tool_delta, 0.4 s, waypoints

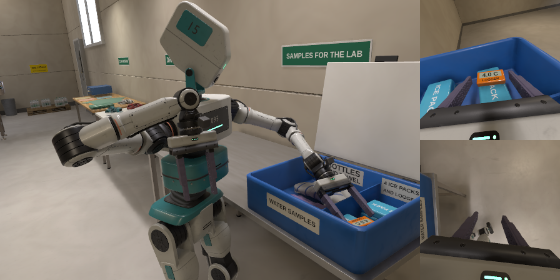R -52 375 768, 8 98 -19, -93 0 -37, 69. L 467 581 927, 33 50 -80, -93 0 -38, 108. Base. Camera 687, -2 28 96, 100 7 0

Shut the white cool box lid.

R499500500 L538487342505502497500 B500500500
